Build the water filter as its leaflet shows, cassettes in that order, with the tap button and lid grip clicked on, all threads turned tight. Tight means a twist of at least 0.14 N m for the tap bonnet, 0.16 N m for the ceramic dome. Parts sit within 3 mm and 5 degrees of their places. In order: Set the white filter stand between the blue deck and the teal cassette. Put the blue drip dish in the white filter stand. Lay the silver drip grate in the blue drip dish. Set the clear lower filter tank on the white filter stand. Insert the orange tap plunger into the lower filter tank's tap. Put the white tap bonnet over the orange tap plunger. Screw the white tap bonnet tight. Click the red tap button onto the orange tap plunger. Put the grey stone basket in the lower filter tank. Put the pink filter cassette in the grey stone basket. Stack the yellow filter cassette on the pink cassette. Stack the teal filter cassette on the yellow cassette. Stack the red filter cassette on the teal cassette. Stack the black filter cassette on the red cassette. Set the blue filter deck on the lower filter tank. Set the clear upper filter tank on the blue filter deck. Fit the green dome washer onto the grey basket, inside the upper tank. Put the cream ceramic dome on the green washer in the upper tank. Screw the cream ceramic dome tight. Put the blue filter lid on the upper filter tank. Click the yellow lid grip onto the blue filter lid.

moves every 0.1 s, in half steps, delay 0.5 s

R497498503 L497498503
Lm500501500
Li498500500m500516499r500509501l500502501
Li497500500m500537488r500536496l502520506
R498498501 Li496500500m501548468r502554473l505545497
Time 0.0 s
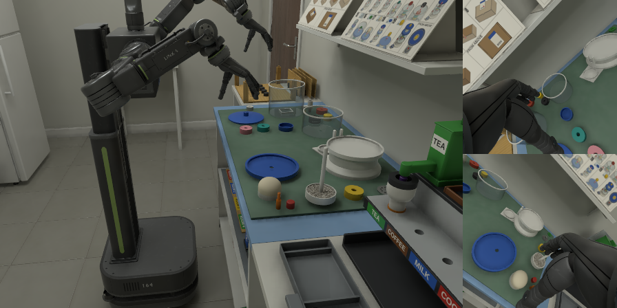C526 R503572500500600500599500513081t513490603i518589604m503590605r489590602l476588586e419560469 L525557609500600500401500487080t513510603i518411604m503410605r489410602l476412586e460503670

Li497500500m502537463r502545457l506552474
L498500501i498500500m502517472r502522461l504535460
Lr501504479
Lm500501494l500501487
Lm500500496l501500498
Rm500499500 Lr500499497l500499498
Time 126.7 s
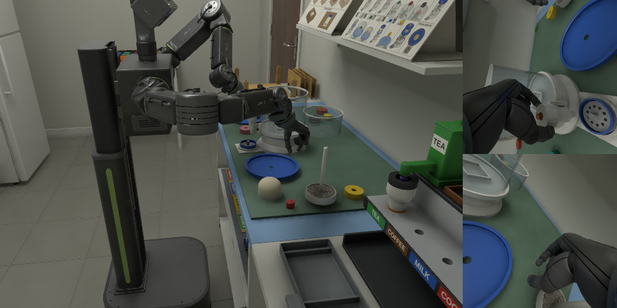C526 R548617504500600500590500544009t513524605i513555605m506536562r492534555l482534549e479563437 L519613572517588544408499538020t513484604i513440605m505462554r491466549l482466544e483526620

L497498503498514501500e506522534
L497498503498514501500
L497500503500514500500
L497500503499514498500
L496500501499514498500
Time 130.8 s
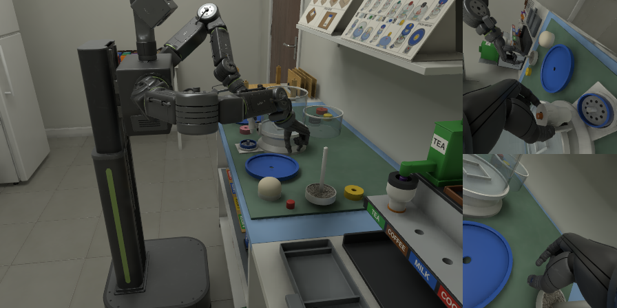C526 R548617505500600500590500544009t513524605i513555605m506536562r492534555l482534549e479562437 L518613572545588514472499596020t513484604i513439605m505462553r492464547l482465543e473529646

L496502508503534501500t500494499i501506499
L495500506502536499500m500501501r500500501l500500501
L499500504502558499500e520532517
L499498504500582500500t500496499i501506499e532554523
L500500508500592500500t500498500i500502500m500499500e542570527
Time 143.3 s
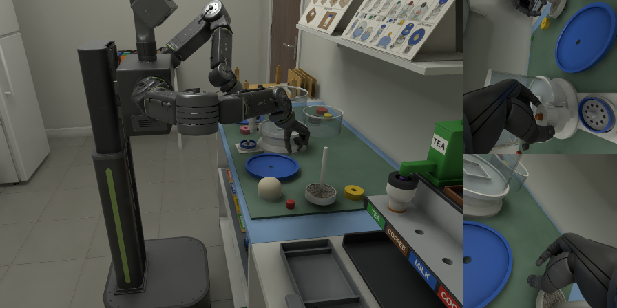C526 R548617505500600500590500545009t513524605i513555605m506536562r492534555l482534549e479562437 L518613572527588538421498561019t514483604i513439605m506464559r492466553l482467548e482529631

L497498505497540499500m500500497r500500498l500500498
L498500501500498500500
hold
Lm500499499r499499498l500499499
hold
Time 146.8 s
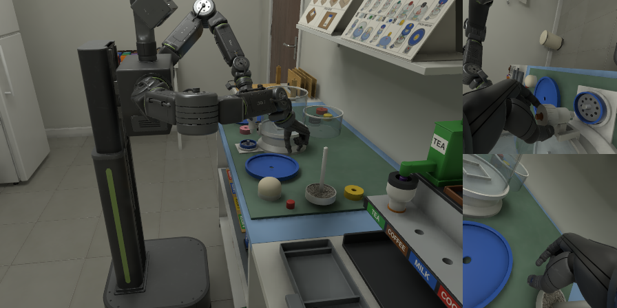C526 R548617504500600500590500544009t513524605i513555605m506536562r492534555l482534549e479563437 L518613572545588488529499596019t513483604i512440605m506463553r492464547l482465543e471526643

L497500503499514498500
L497500503500514500500
L499500503500514500500
L499500503502514499500
L497500503502514499500
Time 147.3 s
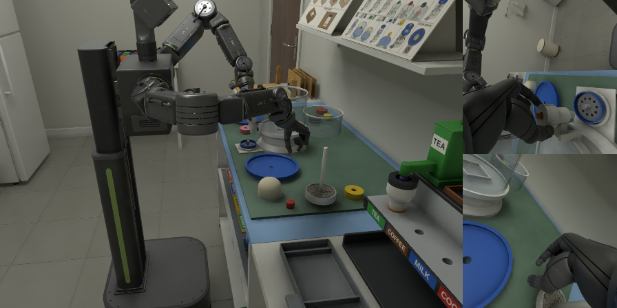C526 R548617504500600500590500544009t513524605i513555605m506536562r492534555l482534549e479563437 L518613572544588483538499593019t512483604i514440605m506463553r492464547l482465543e472527644

hold
L499500503500506500500t503481495i501519495
hold
hold
hold
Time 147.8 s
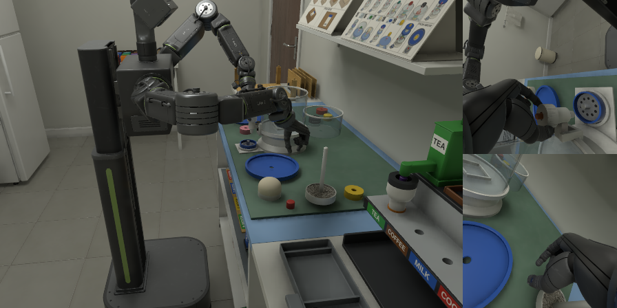C526 R548617504500600500590500544009t513524605i513555605m506536562r492534555l482534549e479563437 L518613572542588479547499588019t512483604i514440605m506463553r492464547l482465543e473528644

L499500503500518500500t503482495i502518495e509518510
L499500503500536500500t502487497i501513497e519536519
L499500504499550498500t500495499i500504499e528552523
L499500504500548500500t499500500i501499500e529556525
L499500504502516499500t499501500i501498500e511542528
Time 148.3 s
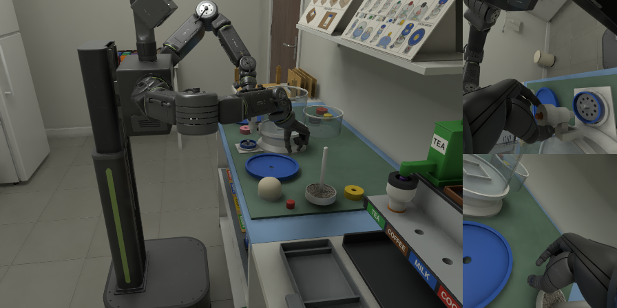C526 R548617504500600500590500544009t513524605i513555605m506536562r492534555l482534549e479563437 L518613572541588478549499587019t512482604i513440605m506463553r492464547l482465543e473528644

L498500501502474499500t499501500i501498500e490518528
L495500497502430499500t499502500i500498500
L494498494499402498500t499503500i500498500
L494496494497398499500i500498500
L494496495497408499500t500502500i500499500m500500502r500500501l500500501
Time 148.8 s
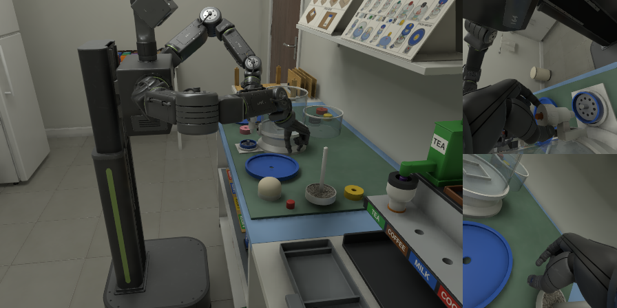C526 R548617505500600500590500544009t513524605i513555605m506536562r492534555l482534549e479562437 L518614572534588468569499573021t513484604i513438605m506463553r492464547l482465543e477536648

L497496497497420499500m500501503l500501502e483436438
L499498498500420500500e493450437
L500500500502404499500r500500501
L500502500503388501500t501499500
L499502498502376499500r500501501e525474398
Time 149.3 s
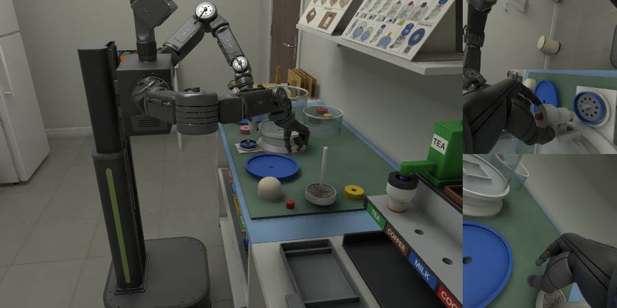C526 R548617505500600500590500544009t513524605i513555605m506536562r492534555l482534549e479563437 L518614571546588491521499598026t512487604i513435605m506463553r492464547l482465543e471527645

L501500497502372499500m500500502r500502502l501501502e545504415
L503500497502370499500m500500504r500502503l501501503e569540439
L500500500502376499500i500504500m500500506r500501506l501501505e579562452
L498500501503390501500i500505500
L496500499503422501500
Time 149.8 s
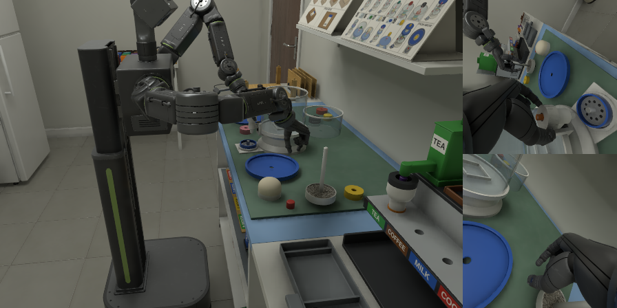C526 R548617505500600500590500544009t513524605i513555605m506536562r492534555l482534549e479563437 L518613571541589521456499590026t512488604i513435605m506464556r492465549l482466544e471518629

L493498498500476500500t500497500i500501500l500500501
L491498499500532500500t500492499i500505499m500500499r500500499l500500499e504520547
L492498502500580500500t501487498i501511498m500500497r500500497l500500498e492532603
L492500507500608500500t501487498i502513497e477536635
L497500503500494500500t501487498i502514497m500500497l501500498e501500491
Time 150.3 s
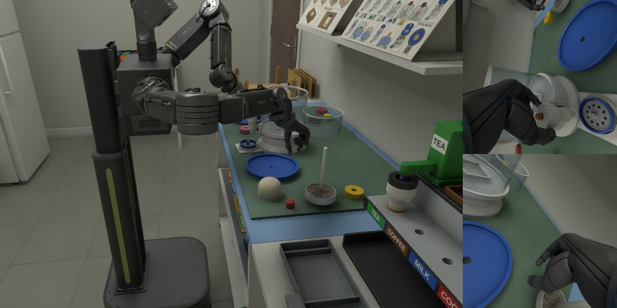C526 R549617505500600500590500544009t513524605i513555605m506536562r492534555l482534549e479563437 L519614572514588545405499532024t513488604i513439605m506464562r492467555l482467550e483525618

Lt500487498m500500497r500500498l501499498e509488447
Lt498489498r500500498
Li501516497m500500497r500500498l500500498
Lt501488498i501515497r500500498l500500498
L497498505t502489498i501512498m500500498
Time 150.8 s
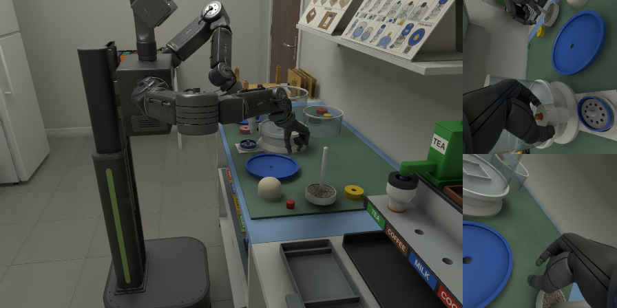C526 R548617505500600500590500545009t513524605i513555605m506536562r492534555l482534549e479563437 L518614572527589538421498561018t514482604i513438605m506464559r492467553l482467548e482529631

L499498503500494500500t501496499i501505499m500500501r500499500l500499500
L498500501500486500500t499501500i501500500r500500501l500500501
L498500501500484500500t499502500i501499500
Lt499502500i500499500
L499500503500492500500t500502500i500498500
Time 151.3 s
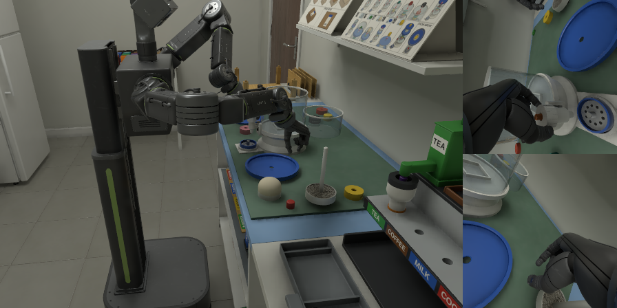C526 R548617505500600500590500544009t513524605i513555605m506536562r492534555l482534549e479563437 L518613572518588543409498541019t512483604i512439605m506464555r492467550l482467545e483527622

L499500503500494500500t500502500i500498500
Lt500502500
L498498501500496500500t502498500i500502500m500500506r500500505l500501504
Lt502494500i500505500
hold
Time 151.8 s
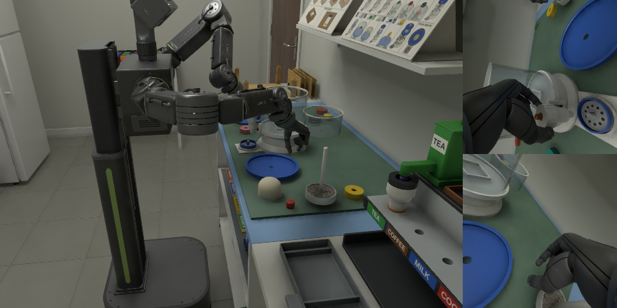C526 R548617504500600500590500544009t513524605i513555605m506536562r492534555l482534549e479563437 L518614572514588545406498534022t511485604i513436605m506464556r492467551l482467546e484527620

L499498503499498498500t501498500i500502500
Lt501492498i501509498m500500499r500499499l500499499
Lt501484496i502517496m500500497r500500497l501500498
Lt501481495i502519495
L496500501t501480495i502519495m500500497l501500498
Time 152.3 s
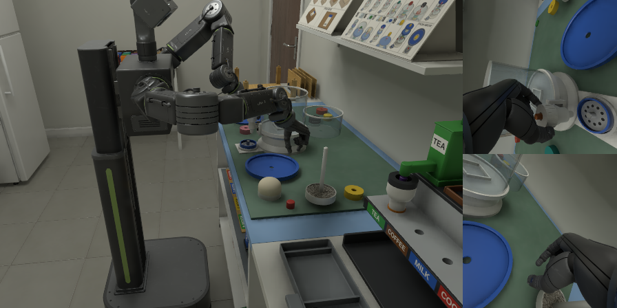C526 R548617504500600500590500544009t513524605i513555605m506536562r492534555l482534549e479563437 L518613572513588545405498531020t512484605i513437606m506464562r492467555l482468550e484527619

Lm500500497r500500498l501500498
Lt502480495r500500498
L496500501500504500500m500500497r500500498l500500498
L496500501500508500500
L497500503500512500500i503519495m500500497r500500498l500500498
L497500503500512500500
L497500503500514500500
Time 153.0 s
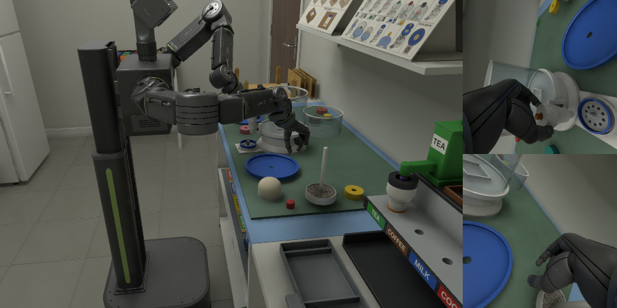C526 R548617504500600500590500544009t513524605i513555605m506536562r492534555l482534549e479563437 L518614572513588545405499531018t512482604i513439605m506464558r492467552l483467547e484527619

L496500501500514500500t502481495m500499499r499499498l500499499
L496500501500514500500
L496500501500514500500
L496500501500514500500
L496500501500514500500
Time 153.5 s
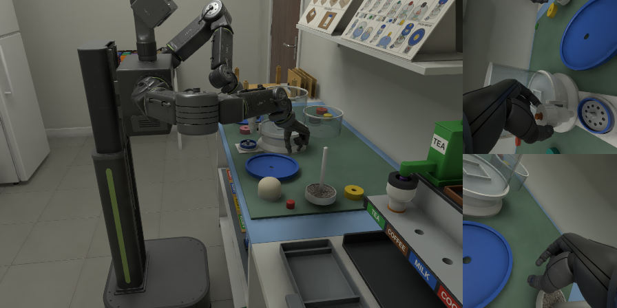C526 R548617504500600500590500545009t513524605i513555605m506536562r492534555l482534549e479563437 L518613572516588544407499536018t512482604i513439605m506464554r492467549l483467544e484527621

L496500501500514500500
L496500501500514500500
L497500503500514500500
L497500503500514500500
L497500503498514501500e494498514
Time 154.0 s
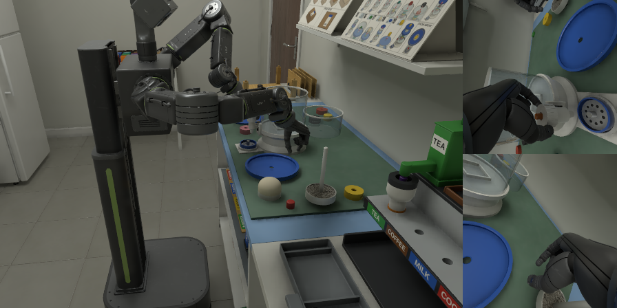C526 R548617504500600500590500544009t513524605i513555605m506536562r492534555l482534549e479563437 L518613572520588543411499545018t512482604i513439605m506463553r491466548l482466543e483527624

L496500501500514500500
L496500501500514500500
L496500501500514500500
L497500503500514500500
L497498503500514500500
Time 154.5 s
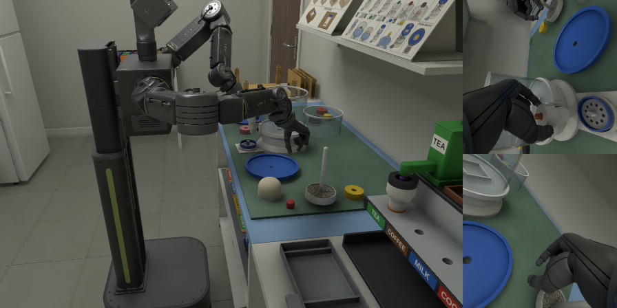C526 R548617504500600500590500544009t513524605i513555605m506536562r492534555l482534549e479563437 L518614572524588541415499553018t512482604i513439605m506463553r491466548l482466543e482527627

L497500503500514500500
L496500501500514500500
L496500501500514500500
L496500501500514500500
L499500503500514500500
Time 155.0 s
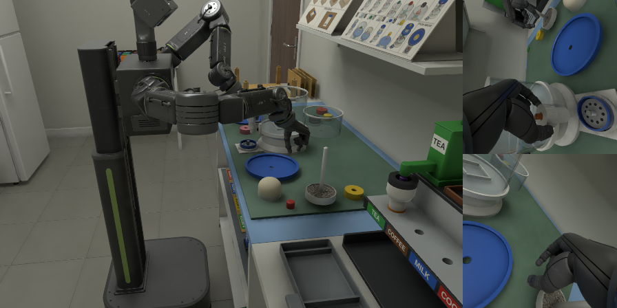C526 R548617504500600500590500544009t513524605i513555605m506536562r492534555l482534549e479562437 L518614572528588538421499561018t512482604i513439605m506463553r491466548l482466543e481527630

L499500503500514500500
L497500503500514500500
L497500503500514500500
L496500501500514500500
L496500501498514501500
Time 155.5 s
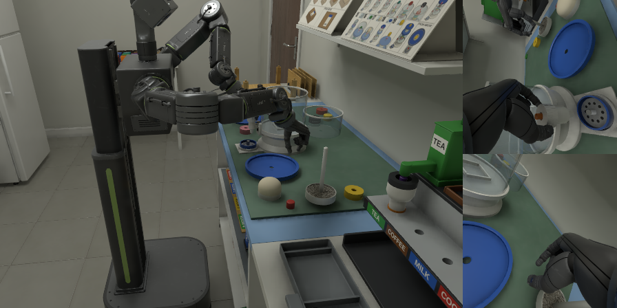C526 R548617505500600500590500545009t513524605i513555605m506536562r492534555l482534549e479562437 L518614572531588535427499568018t512482604i513439605m506463553r491466548l482466543e480528633

L496500501498514501500
L497500503500514500500t503481495m500499499r500499499l500499499
L497500503500516500500
L499500503500514500500
L498500501500512500500
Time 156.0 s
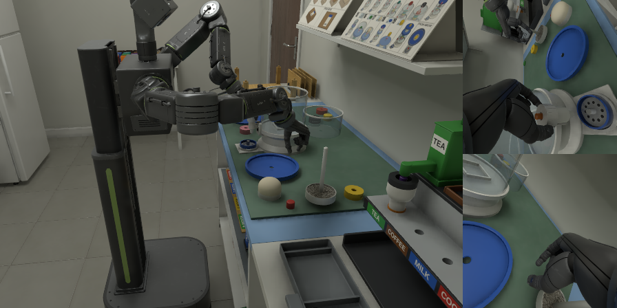C526 R548617504500600500590500544009t513524605i513555605m506536562r492534555l482534549e479562437 L518614572535588532434498575018t512482604i513439605m506463553r491466548l482466543e479529636

hold
hold
hold
hold
Lt503483496i502517496r500499500e507522517
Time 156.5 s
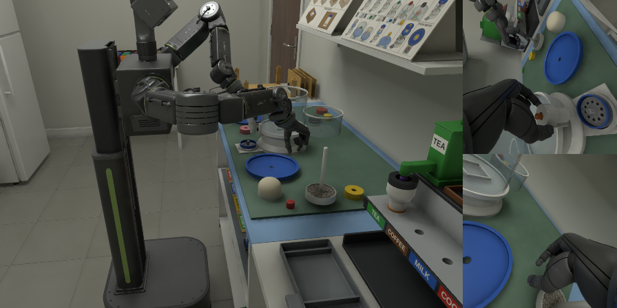C526 R548617504500600500590500544009t513524605i513555605m506536562r492534555l482534549e479562437 L518613572537588528441499581019t513482604i513439605m506462552r492465547l482465543e478529639

Lt502484496i501516496e516556539
Li501515496e524588557
Lt502485497e527608561
Li502514497e526618557
Lt502486497e522624552
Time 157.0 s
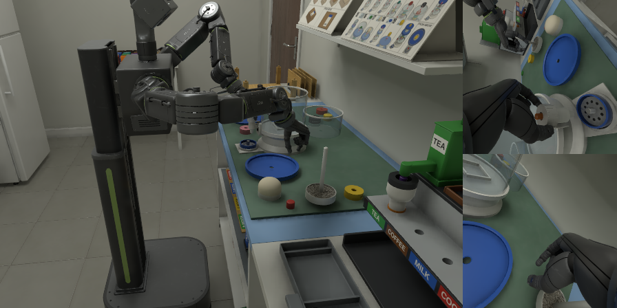C526 R548617505500600500590500544009t513524605i513555605m506536562r492534555l482534549e479562437 L518613572538588528443498582019t513482604i513439605m506462552r492465547l482465543e478530640

Le519626540
L497500503500500500500e514624531
L497500505500516500500i502513497e496598535
L495500506500540500500
L496500508500572500500
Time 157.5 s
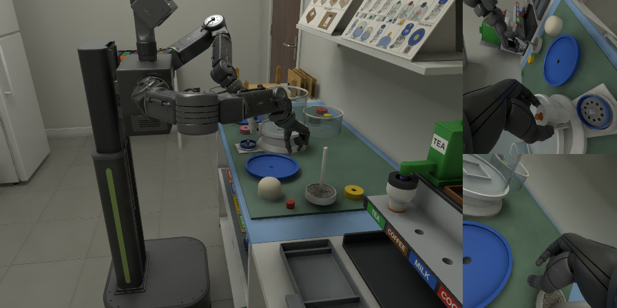C526 R548617505500600500590500544009t513524605i513555605m506536562r492534555l482534549e479563437 L518613571538588528444498583019t512483604i512439605m506462552r492464547l482465543e483549650

L495502510500598500500
L495502512500614500500
L499500511498620501500
L503496510496622499500
L505496509494624500500t502490498i502513498
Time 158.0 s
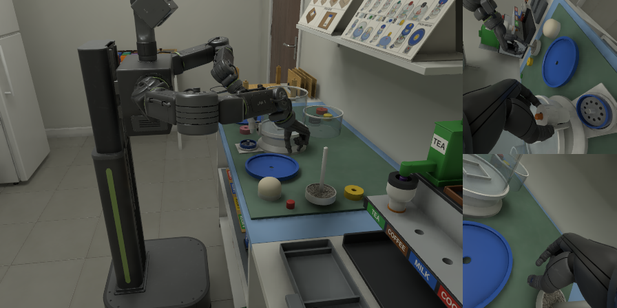C526 R548617504500600500590500544009t513524605i513555605m506536562r492534555l482534549e479563437 L518614572540588523453498588019t513482604i512439605m506462552r492464547l482465543e481565658

L504496507494614500500t501496499i501505499
L501496504494598500500t499501500i500499500
L498498501494552500500t499502500
L496498499496498501500t499502500i500499500e497498503
L495500497500442500500t499502500i500498500e479468515
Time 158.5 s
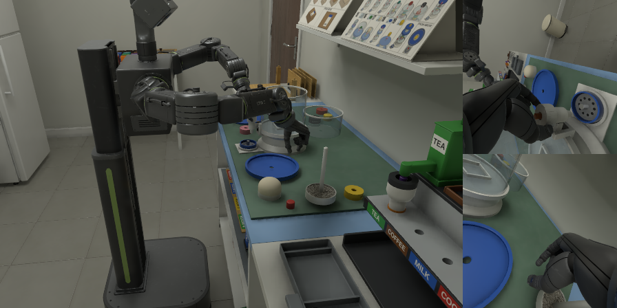C526 R548617504500600500590499544009t513524605i513555605m506536562r492534555l482534549e479563437 L518614572545589491527496596019t512481604i512438605m506462552r492464547l482465543e475568664

L494498495502404499500t499502500
L494498494500386500500t500502500
L491496492497382499500i500499500e493452498
L493496490496380499500e517478482
L497496490495376497500t500501500m500500501r500500501l500500501e543496462
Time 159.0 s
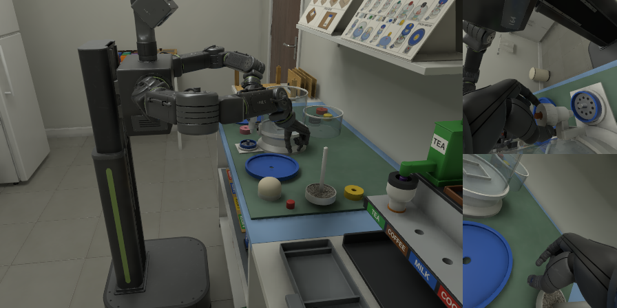C526 R549617505500600500590500545009t513524605i513555605m506536562r492534555l482534549e479563437 L518614572537588471564498577022t512484604i511436605m506462552r492464547l482465543e477572663

L503492489494370495500i501501500m500501504r500500503l500500502e568494430
L505492490496368495500t501501500m500501505r500501503l500501502e580456402
L505492490496366495500m500500505l501502503e580408366
L506494492499368496500m500501507r500502506l500501504e561356332
L507494496501376496500t500496500i500505500l500501505e533338318
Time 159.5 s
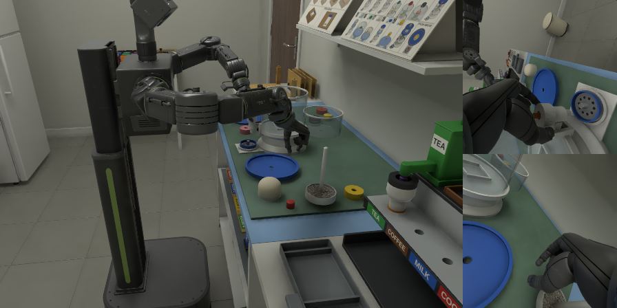C526 R548617505500600500590500544009t513524605i513555605m506536562r492534555l482534549e479563437 L517615573545589507494495600025t512485604i511434605m506462552r492464547l482465543e477564662

L506494500503392495500l500500504e507354328
L503494503503434495500i500505500e484384375
L499496504503490497500t500499500i500502500e470418436
L496496508501546497500t501494500i501507499m500500499r500499499l501500499
L494498508500588500500t502489498i502512497m500500497r500500498l501500498
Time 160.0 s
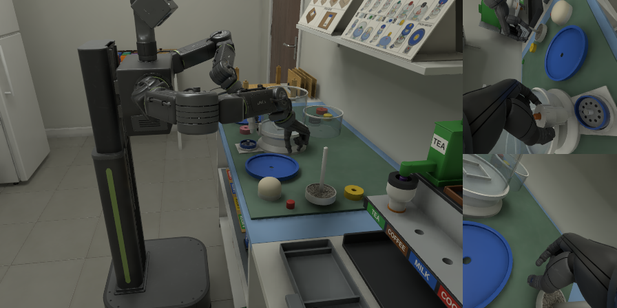C526 R548617505500600500590500544009t513524605i513555605m506536562r492534555l482534549e479563437 L518614571525589538420497559025t513486604i512435605m506463560r492466553l482467547e490547637

L492498509500614500500t501487497i502513497r500500497
L492500509500626500500t499485497i501514497m500500497l500500498
L492498509500630500500t499486497m500500497r500500498l500500498
L492500509500632500500r500500498e433486575
L494498508497616499500i502514497m500500497r500500498l501500498e441456525
